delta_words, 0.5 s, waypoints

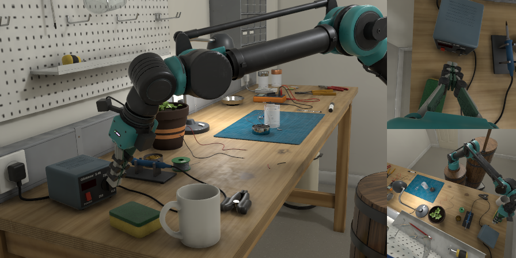R -182 324 856, -40 86 31, 62 1 78, 0. Camera 1251, -1 25 97, 100 4 0

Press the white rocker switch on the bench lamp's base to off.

R right 90 up 98 away 136 ccw 2
